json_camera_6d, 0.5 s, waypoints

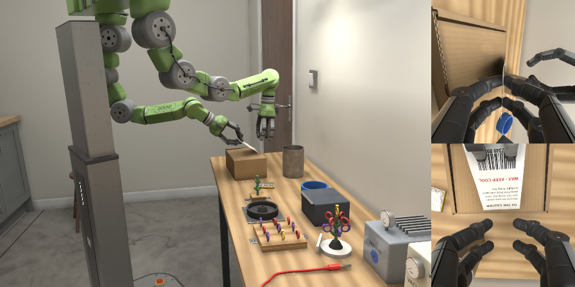R 218 -32 1551, -6 97 22, -15 -23 96, 28, tips 19 -22 147, 18 22 146, -18 22 146, -18 -22 146. L 104 -18 1530, 81 53 25, 57 -82 -11, 0, tips 19 6 145, 18 -6 146, -18 -7 146, -18 4 146. Base. Camera 1315, -5 -97 -24
{"right": {"position": [0.218, -0.032, 1.551], "rotation": [-0.987, -0.029, -0.160, -0.149, -0.230, 0.962], "gripper": 0.028, "thumb": [0.019, -0.022, 0.147], "index": [0.018, 0.022, 0.146], "middle": [-0.018, 0.022, 0.146], "ring": [-0.018, -0.022, 0.146]}, "left": {"position": [0.104, -0.018, 1.530], "rotation": [-0.150, -0.230, 0.962, 0.567, -0.817, -0.107], "gripper": 0.000, "thumb": [0.019, 0.006, 0.145], "index": [0.018, -0.006, 0.146], "middle": [-0.018, -0.007, 0.146], "ring": [-0.018, 0.004, 0.146]}, "base": [0.000, 0.000, 0.000]}

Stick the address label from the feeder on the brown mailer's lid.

{"right": {"position": [0.160, 0.006, 1.544], "rotation": [-0.987, -0.041, -0.156, -0.142, -0.238, 0.961], "gripper": 0.028, "thumb": [0.019, -0.022, 0.147], "index": [0.018, 0.021, 0.146], "middle": [-0.018, 0.021, 0.147], "ring": [-0.018, -0.023, 0.146]}, "left": {"position": [0.087, 0.024, 1.537], "rotation": [-0.148, -0.230, 0.962, 0.567, -0.817, -0.108], "gripper": 0.001, "thumb": [0.019, -0.004, 0.140], "index": [0.018, 0.006, 0.140], "middle": [-0.018, 0.008, 0.139], "ring": [-0.018, -0.011, 0.139]}, "base": [0.000, 0.000, 0.000]}
